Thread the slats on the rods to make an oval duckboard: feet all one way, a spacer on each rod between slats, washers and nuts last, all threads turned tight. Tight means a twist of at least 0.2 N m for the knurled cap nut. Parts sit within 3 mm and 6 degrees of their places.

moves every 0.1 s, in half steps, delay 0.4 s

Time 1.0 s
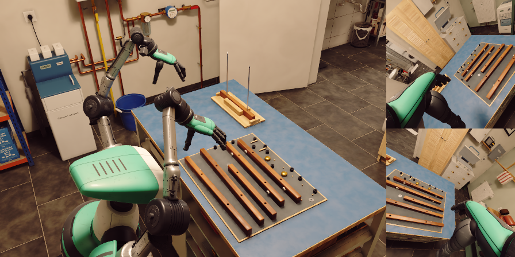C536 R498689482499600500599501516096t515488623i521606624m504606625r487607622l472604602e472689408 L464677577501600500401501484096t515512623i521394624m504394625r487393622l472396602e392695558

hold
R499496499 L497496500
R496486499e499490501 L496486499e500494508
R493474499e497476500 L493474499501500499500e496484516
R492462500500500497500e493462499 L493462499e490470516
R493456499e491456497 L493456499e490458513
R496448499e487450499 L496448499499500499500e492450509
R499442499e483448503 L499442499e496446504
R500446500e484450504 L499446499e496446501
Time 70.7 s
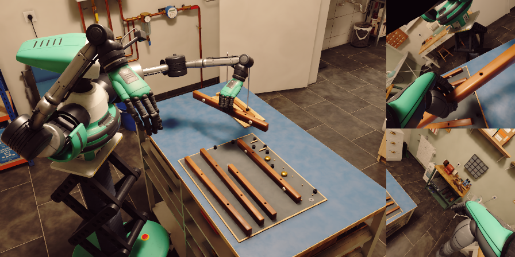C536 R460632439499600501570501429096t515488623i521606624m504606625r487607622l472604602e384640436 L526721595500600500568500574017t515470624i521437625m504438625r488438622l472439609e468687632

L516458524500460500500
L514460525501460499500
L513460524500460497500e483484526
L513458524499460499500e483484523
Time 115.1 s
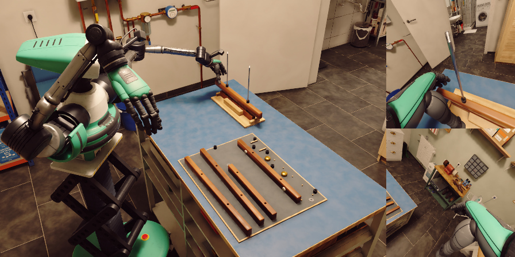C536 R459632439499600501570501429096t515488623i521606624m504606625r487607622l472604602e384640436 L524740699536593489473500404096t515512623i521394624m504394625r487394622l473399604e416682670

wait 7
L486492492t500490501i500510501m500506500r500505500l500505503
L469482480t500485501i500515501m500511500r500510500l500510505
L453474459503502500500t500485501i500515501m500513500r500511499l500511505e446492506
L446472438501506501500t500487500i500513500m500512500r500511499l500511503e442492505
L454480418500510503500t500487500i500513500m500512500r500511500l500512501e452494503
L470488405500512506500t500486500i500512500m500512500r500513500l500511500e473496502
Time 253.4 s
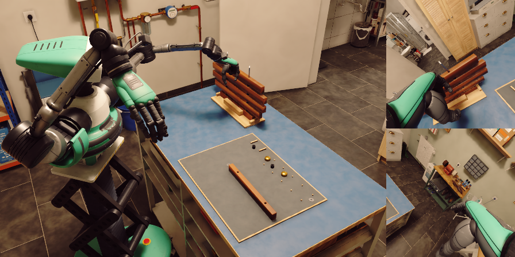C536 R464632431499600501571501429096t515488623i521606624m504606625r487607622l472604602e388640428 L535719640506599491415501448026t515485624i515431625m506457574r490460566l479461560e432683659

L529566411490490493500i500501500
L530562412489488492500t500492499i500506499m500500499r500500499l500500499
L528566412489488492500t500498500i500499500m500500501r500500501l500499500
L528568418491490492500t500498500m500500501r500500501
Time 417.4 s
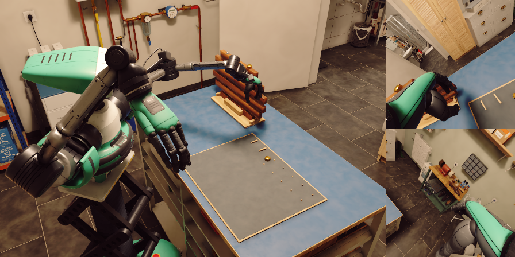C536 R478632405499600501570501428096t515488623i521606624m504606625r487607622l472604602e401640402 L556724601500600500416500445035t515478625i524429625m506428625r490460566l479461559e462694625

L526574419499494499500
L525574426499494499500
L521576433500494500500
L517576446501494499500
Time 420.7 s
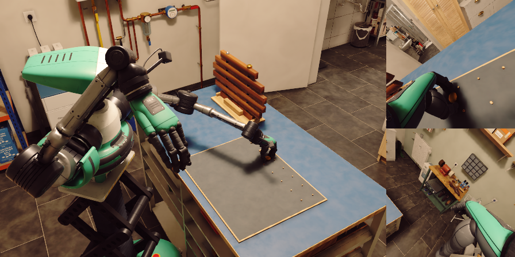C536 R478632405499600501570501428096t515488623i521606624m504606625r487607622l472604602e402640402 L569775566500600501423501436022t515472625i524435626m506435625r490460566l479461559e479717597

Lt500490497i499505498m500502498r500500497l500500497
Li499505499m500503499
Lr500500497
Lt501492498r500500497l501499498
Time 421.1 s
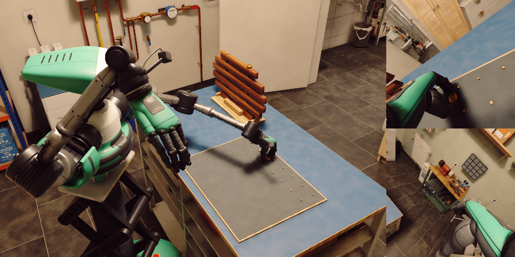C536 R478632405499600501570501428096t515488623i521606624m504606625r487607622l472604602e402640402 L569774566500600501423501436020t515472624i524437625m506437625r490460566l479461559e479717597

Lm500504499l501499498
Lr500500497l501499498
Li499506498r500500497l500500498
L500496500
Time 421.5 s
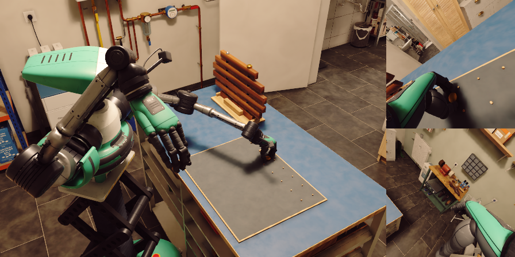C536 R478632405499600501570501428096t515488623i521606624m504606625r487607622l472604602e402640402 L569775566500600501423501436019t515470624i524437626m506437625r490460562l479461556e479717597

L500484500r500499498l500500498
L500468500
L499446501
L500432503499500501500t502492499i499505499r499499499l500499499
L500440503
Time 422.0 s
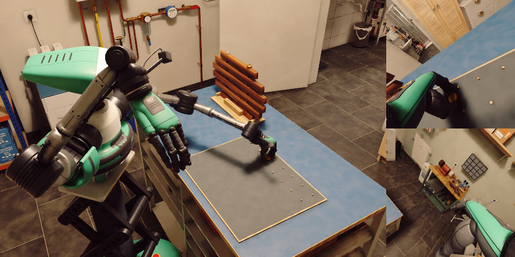C536 R478632405499600501570501428096t515488623i521606624m504606625r487607622l472604602e402640402 L569774566500600501423501436018t515471624i524437625m506438625r490460559l479460553e479717597

L500460500
L499480499t501491498r500499499
hold
hold
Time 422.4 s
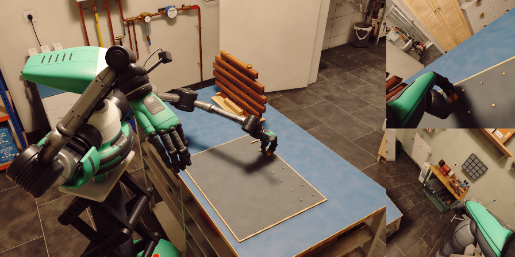C536 R478632405499600501570501428096t515488623i521606624m504606625r487607622l472604602e402640402 L569763566500600500423500436019t515471624i524437626m506438625r490458557l479459552e479714599

hold
L500500500 B499501500
B494506500
B488512500
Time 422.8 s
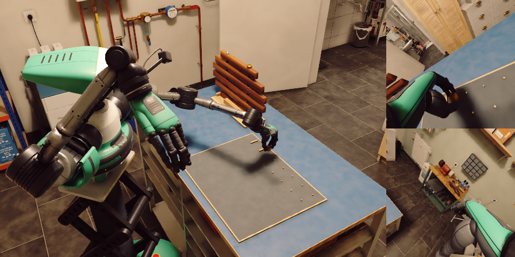C536 R478632405499600501570501428096t515488623i521606624m504606625r487607622l472604602e402640402 L569759566500600500423500436019t516471625i524437626m506438625r490458557l478459551e480713599

B482518501
L496498510499500499500 B476523501
L497498506 B471528501
B467532501
B465535501
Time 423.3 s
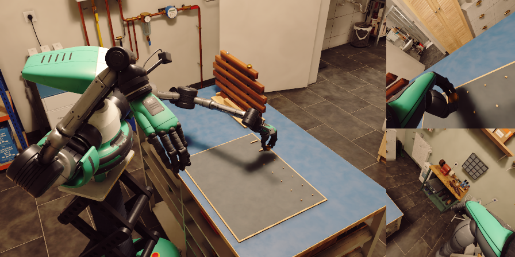C536 R476632408499600501570502428096t515488623i521606624m504606625r487607622l472604602e399640408 L567760569499600500423500436019t516471625i524437626m506438625r490458557l478459551e477713605

B463536501
B463536502
B463536502
B465534501
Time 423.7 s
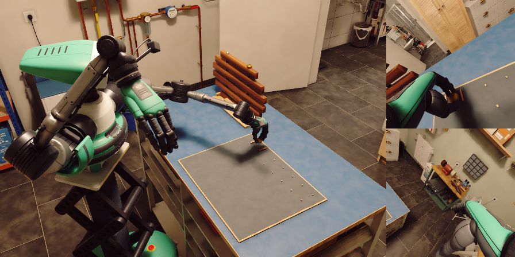C536 R468632425499600501570501429096t515488623i521606624m504606625r487607622l472604602e390640424 L558760585500600500423500436019t516471625i524437626m506438625r490458557l478459551e468713621

B468531501
B473526501
B478521501
B484516500
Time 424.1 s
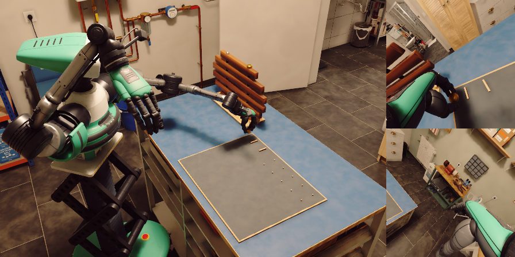C536 R458632444499600501570501429096t515488623i521606624m504606625r487607622l472604602e381640442 L548759605500600500423500436019t516471625i524437626m506438625r490458557l478459551e457713640

Lt500492498 B491510500
hold
hold
hold
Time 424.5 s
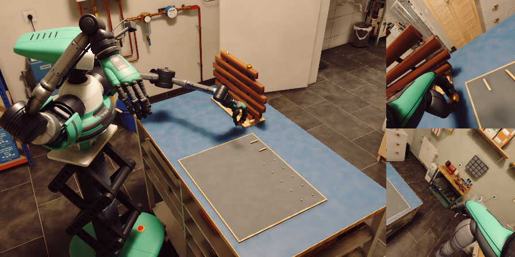C536 R450631458499600500571501429096t515488623i521606624m504606625r487607622l472604602e374640454 L540759619500600499424500436019t516471625i524437626m506438625r490458557l478459551e450713652

hold
hold
hold
hold
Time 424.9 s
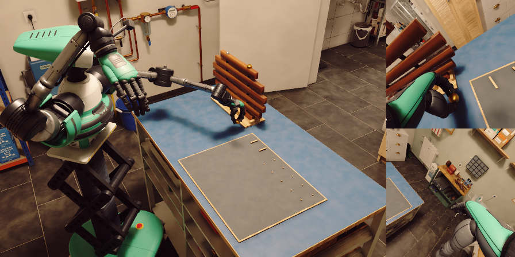C536 R450632459499600501571501429096t515488623i521606624m504606625r487607622l472604602e374640455 L540760620500600500423500436019t515471625i524437626m506438625r490458557l478459551e450713653

hold
hold
hold
L494484511500496500500
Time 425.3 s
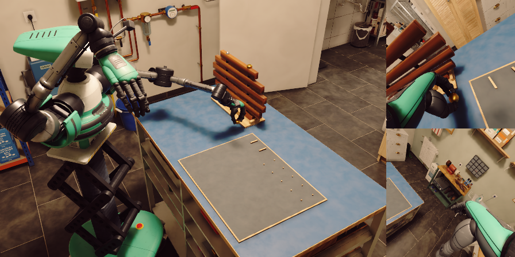C536 R450632459499600501571501429096t515488623i521606624m504606625r487607622l472604602e374640455 L540759620500600500423500436019t515471625i524437626m506438625r490458557l478459551e450713653

L489468526500492500500
L482442547500488500500
L476424561500484500500
L472412571500480500500
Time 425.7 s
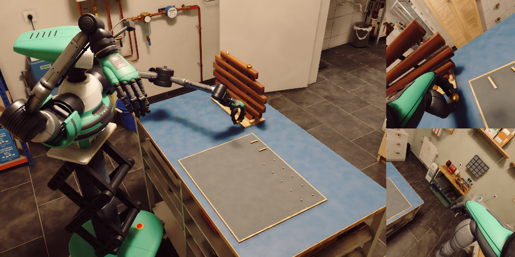C536 R450632459499600501571501429096t515488623i521606624m504606625r487607622l472604602e374640455 L540759620500600500424500436019t515471625i524437626m506438625r490458557l478459551e450713653

L471412572500478500500t500490497
L472410574501478501500t501488497i499506498m500504498
L474410572500480503500r500499499l500499500
L474410572500480503500i499507498e486462528
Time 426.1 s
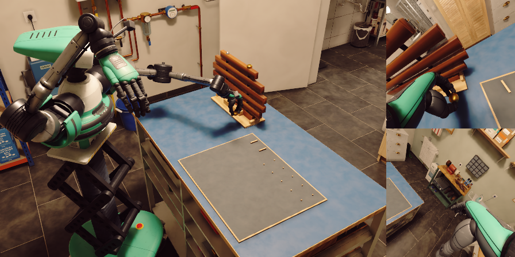C536 R450632459499600501571501429096t515488623i521606624m504606625r487607622l472604602e374640455 L536747630501600500430500428019t515471625i524437626m506438625r490458557l478459551e447708661

L472410571500480500500e487460527
L471410572500480500500t501490497i500506498e489462523
L471410572501478501500t501492498i500505499m500503499e492464517
L474410572501478501500
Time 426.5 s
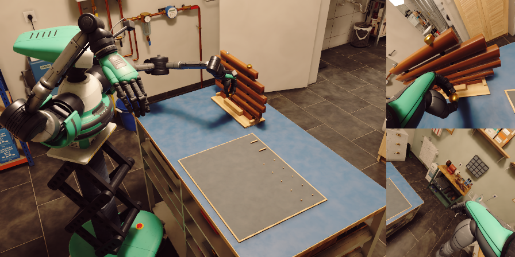C536 R450632459499600501571501429096t515488623i521606624m504606625r487607622l472604602e374640455 L530729645500600500442500419018t515470624i524437626m506438625r490457556l478458551e444701667

L477414572501480501500t501491498e493458513
L484422574501480501500e489448514
L492434579500480500500e493448510
L505450586500478500500t501490497i498506498e501464499
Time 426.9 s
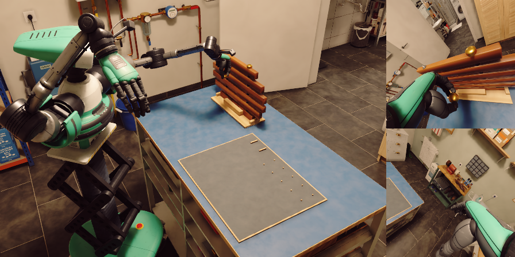C536 R450632459499600501571501429096t515488623i521606624m504606625r487607622l472604602e374640455 L524710660500600500455500411018t515471624i525437626m506438625r490457556l478458551e441693672

L519466589501480499500t501492498i499505498
L532482590503480500500t501491498i499506498
L537494587503482500500t502490497m500504498
L533502566501486499500t502488497i499507498
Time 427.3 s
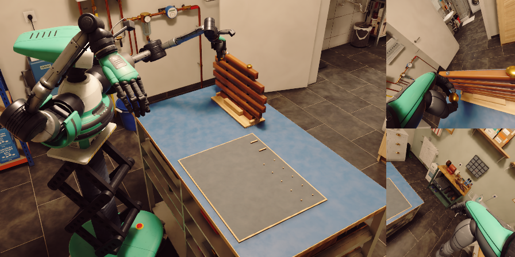C536 R450632459499600501571501429096t515488623i521606624m504606625r487607622l472604602e374640455 L521695675500600499468499405018t515471624i525437626m506438625r490457556l478458551e441684673

L524502544503490497500
L513502521
hold
L503500500t501490497i498506498m500503499
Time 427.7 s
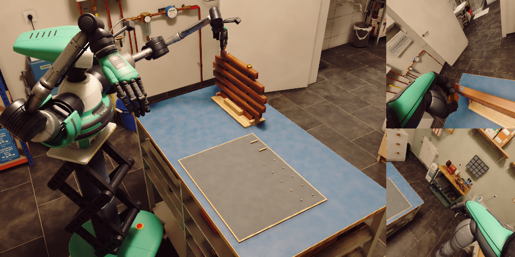C536 R450632459499600501571501429096t515488623i521606624m504606625r487607622l472604602e374640455 L527692694499600499481499402018t515470624i524437625m506438625r490457556l478458551e446680667

Lt501492498i499505498
hold
Li499505499
L499500499
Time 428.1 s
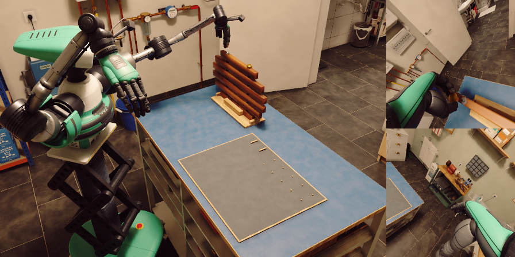C536 R450632459499600501571501429096t515488623i521606624m504606625r487607622l472604602e374640455 L529693698500600500484500401018t515470624i525437625m506438625r490457556l478458551e448679665

L496502499
L493506499
L489512497
L487516496
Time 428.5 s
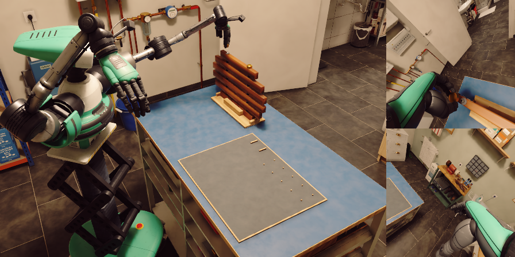C536 R450632459499600501571501429096t515488623i521606624m504606625r487607622l472604602e374640455 L530693698500600500484500401018t515471624i524437625m506438625r490457556l478458551e448679665

L487516496499500501500
L490510496
L494504497
L499500499
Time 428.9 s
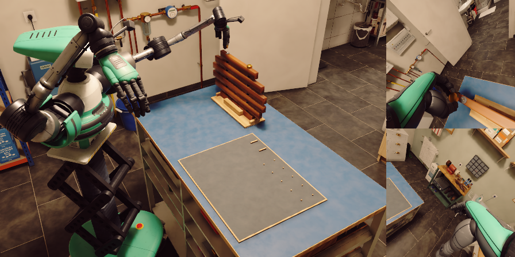C536 R450632459499600501571501429096t515488623i521606624m504606625r487607622l472604602e374640455 L528694697500600500484501401018t516471624i524437626m506438625r490457556l478458551e446682668

L500500500
hold
hold
L504498499
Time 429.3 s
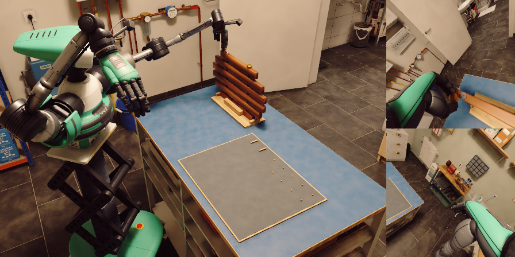C536 R450632459499600501571501429096t515488623i521606624m504606625r487607622l472604602e374640455 L526696696500600500484500401018t516471624i524437626m506438625r490457556l478458551e444682669

L513498496
L521496493
L527498490
L520502494
L508506500
L500510506
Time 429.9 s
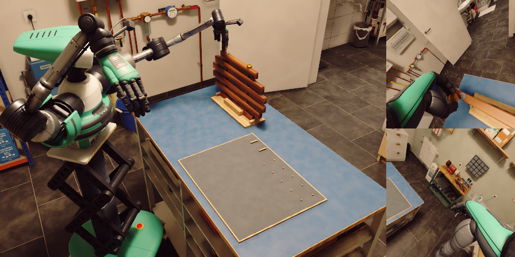C536 R450632459499600501571501429096t515488623i521606624m504606625r487607622l472604602e374640455 L528696696500600500484500401018t516471624i524437626m506438625r490457556l478458551e447682667

L497512506
L497510503
L500510500
L500508500
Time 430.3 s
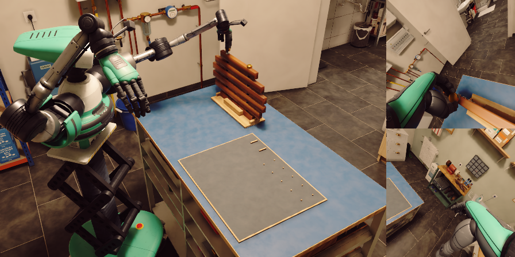C536 R450632459499600501571501429096t515488623i521606624m504606625r487607622l472604602e374640455 L532697695500600500484500401018t516471624i524437626m506438625r490457556l478458551e449681665

L500506500
hold
hold
L500502500
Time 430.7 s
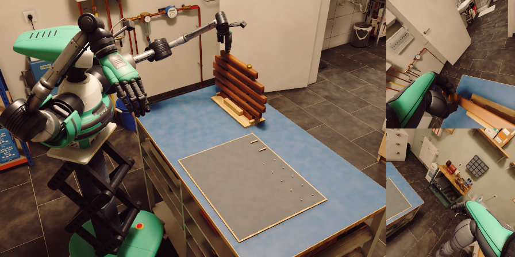C536 R450632459499600501571501429096t515488623i521606624m504606625r487607622l472604602e374640455 L531700696500600500484500401018t516471624i524437626m506438625r490457556l478458551e448683666

hold
hold
Lt502490498i499507498
L500502500500524500500t502489497m499504499
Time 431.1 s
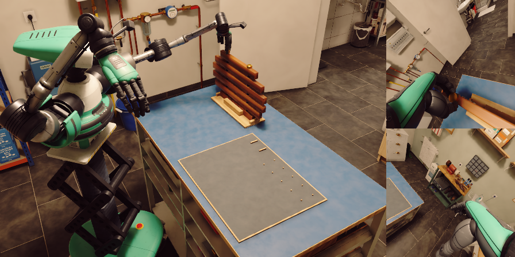C536 R450632459499600501571501429096t515488623i521606624m504606625r487607622l472604602e374640455 L531700696500600500484500401018t516470624i524437626m506438625r490457556l478458551e448683666

L500504500501568501500
L499504499501602501500t501490498e424508571
L496504499500614503500t501491498m500503499
L497506497499616501500
L501506499499616501500
L503504500500614500500t500492498i499506498m500502499
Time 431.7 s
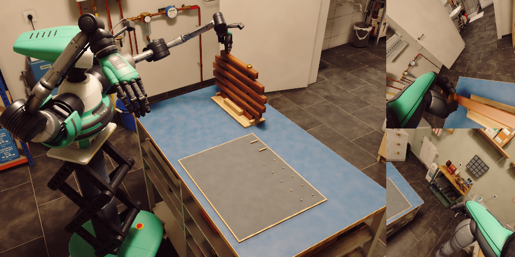C536 R450632459499600501571501429096t515488623i521606624m504606625r487607622l472604602e374640455 L531700696500600501455500410018t516470624i524437626m505438625r490457556l478458551e439684674

L501504501501612501500t500493498
L501504501500590500500t500496499i499503499m500501500
L503504500500548500500t500499500i500501500m500501500
L501504499500492500500t500501500i500499500m500499500
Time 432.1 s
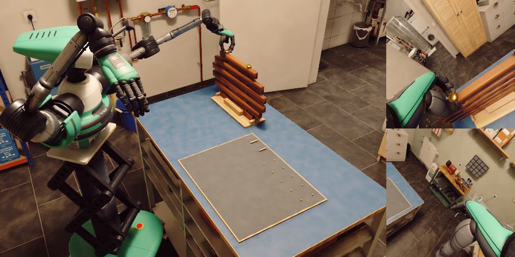C536 R449632459499600501571501429096t515488623i521606624m504606625r487607622l472604602e374640455 L531700696499600500404499471018t516470624i524437626m505438625r490457556l478458551e431684680

L500502497500438500500t500501500i500498500m500498500
L500502497499402499500t501502500i500497500m500497500
L500500497499390496500t501502500i500497500m500497500
L501498496499388499500i500497500m500497500e517498489
